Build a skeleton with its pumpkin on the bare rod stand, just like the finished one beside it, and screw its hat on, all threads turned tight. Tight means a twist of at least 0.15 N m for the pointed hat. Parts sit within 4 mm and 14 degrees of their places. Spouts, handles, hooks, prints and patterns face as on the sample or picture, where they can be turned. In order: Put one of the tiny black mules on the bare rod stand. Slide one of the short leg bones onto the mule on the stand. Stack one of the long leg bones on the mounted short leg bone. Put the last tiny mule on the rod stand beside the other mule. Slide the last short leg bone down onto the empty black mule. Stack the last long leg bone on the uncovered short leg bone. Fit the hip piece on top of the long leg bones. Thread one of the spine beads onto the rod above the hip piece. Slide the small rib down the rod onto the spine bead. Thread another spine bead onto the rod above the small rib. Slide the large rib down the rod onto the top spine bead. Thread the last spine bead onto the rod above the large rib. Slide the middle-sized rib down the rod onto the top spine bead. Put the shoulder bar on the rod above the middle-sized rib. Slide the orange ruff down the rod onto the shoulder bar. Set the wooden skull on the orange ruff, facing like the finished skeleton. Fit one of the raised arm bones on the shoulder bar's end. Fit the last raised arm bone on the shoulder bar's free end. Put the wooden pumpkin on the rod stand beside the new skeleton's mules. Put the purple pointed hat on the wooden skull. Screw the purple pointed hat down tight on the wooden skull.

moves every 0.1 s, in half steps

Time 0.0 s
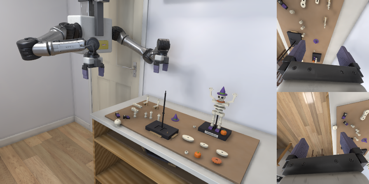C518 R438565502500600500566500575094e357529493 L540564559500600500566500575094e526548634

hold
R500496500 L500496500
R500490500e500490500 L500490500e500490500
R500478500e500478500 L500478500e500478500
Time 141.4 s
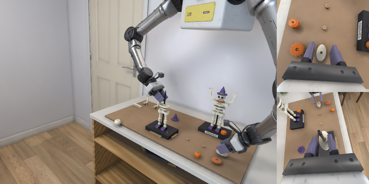C518 R538589487559562449434500425028e491508569 L605629436446570547566500575045e612532366

R463502563504502504500e516474553 L500526498
R465520578504502504504e529480557 L500520502500500498460
R469532582505502506500 L502512502500500498460
R472534572505502506500 L500504500500500500460
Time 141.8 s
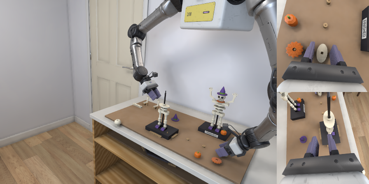C518 R531593503556566450433500426028e496503580 L605633436447571547566499575041e611534370

R480528555505502506500
R486520538 L500500498500500500463
R493512523502500502500
hold
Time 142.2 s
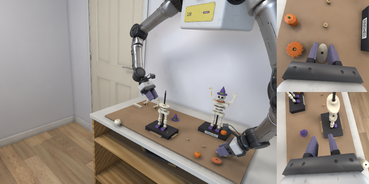C518 R528597511554568451433500426032e500502585 L605633436447571547566499575029e611534370

hold
hold
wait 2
R494506515 L500482500
R487514532502500502500 L496462502
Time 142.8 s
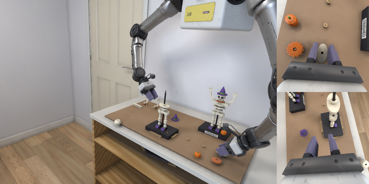C518 R527597512554568451433500426032e500502585 L605632436447571547566499575029e612534369

R482526554504502504500 L485444512
R476534571505502506500 L468432524
R469538584505502507500 L454428537e490482469
R468540586507502507500 L442426543e481488478
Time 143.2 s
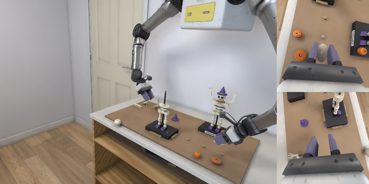C518 R522604526551572453432500427032e505501590 L599618441447571547566499575029e612529361

R466542588509504507500 L435428548e478494486
R468542588509504509500 L435430550e475500495
R468542588509502509500 L435434552e468506502
R468542588509502509500 L433434552
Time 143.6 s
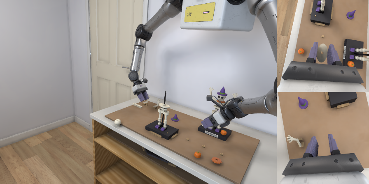C518 R515613545546577456430501428032e509502593 L585602451447571547566499575029e606528359

R468542586509504509500 L431436550
R470542588509504509500 L431436552
R469538584507502507500e511524491 L429438552
R472536574505502506500e506526483 L429440552
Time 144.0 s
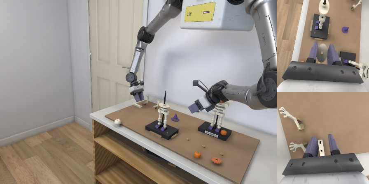C518 R509621562540582459429500430032e513506592 L571590461447571547566499575029e596532363

R478528555 L429442552
R488518536502500504500 L430442554
R494508517 L426444555
R497502506 L424450557
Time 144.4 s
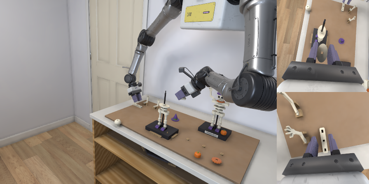C518 R505626573538584461428500430032e514510590 L554576474447571547566499575029e582536371

R500500500 L428462556
L434474554
L448492540
L467506526
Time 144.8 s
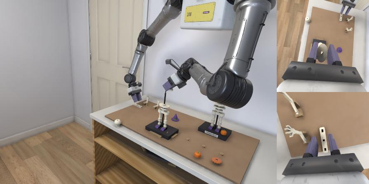C518 R505626573538584461428500430032e514510590 L541570484447571547566499575029e569538382

L485508512
hold
L500500500
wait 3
L500502500
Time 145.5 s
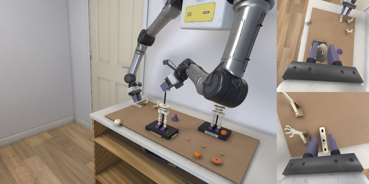C518 R505626573538584461428500430032e514510590 L538571487447571547566499575029e568538383

L500508500
L500510500
L500512500
L500512500
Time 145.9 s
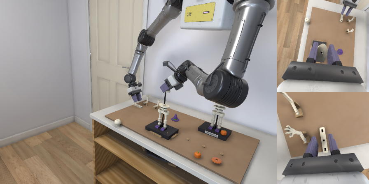C518 R505626573538584461428500430032e514510590 L537573487447571547566499575029e568539383

L500512500
L502510500
L502510500
L500512500
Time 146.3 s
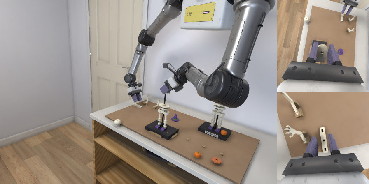C518 R505626573538584461428500430032e514510590 L538576487447571547566499575029e569539384

hold
L500502500
hold
hold
L500514500
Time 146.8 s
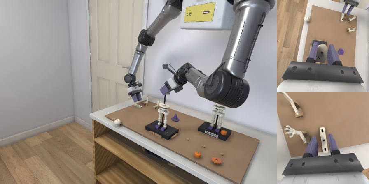C518 R505626573538584461428500430032e514510590 L538577487447571547566499575029e569539384

L500528500
L500544500
L500552500500500498500
L500548500
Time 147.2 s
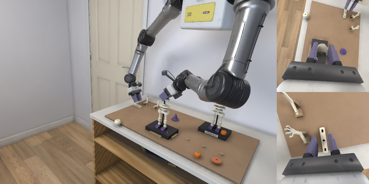C518 R505626573538584461428500430032e514510590 L537587487447571547566499575029e571540385

L500536500
L500522500
L500512500
L500506500
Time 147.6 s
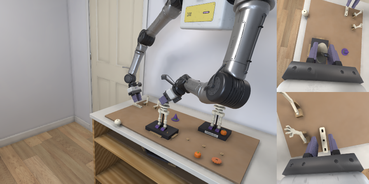C518 R505626573538584461428500430032e514510590 L537591487448571547566499575029e572540386

hold
hold
L500500500500500500512
hold
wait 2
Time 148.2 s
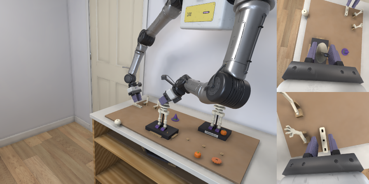C518 R505626573538584461428500430032e514510590 L538591487448571547566499575039e572541386

hold
hold
R500502500 L502498498
R500512500 L511488491
R502524498 L522480479
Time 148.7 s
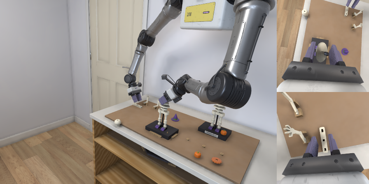C518 R504627573538584461428500430032e514512589 L538590486447571547566499575041e572540385

R504530498 L532484466500498500500
R502530500 L541494455
R500524502 L552514442500496500500
R500516500502500500468 L557532431500492500515
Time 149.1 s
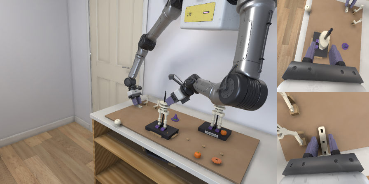C518 R505633573538584461428500430032e516518583 L545588478447571546565499576041e580538376

R500508500 L558544429500490502500
R498502500500500500500 L556548429500492502500
L551544436500492500500
L542536447498492500500
